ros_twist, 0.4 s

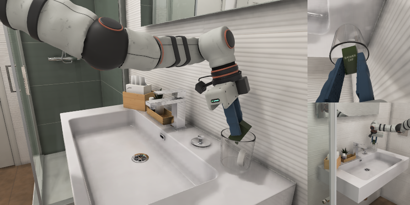R 329 -644 971, -4 -32 -95, 96 -28 6, 28. Camera -190 -595 1170, 91 31 -28, 32 -95 -1

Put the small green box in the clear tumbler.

twist: {linear: {x: 0.002, y: 0.001, z: -0.045}, angular: {x: 0.00, y: 0.00, z: 0.00}}
gripper: {position: 0.019}
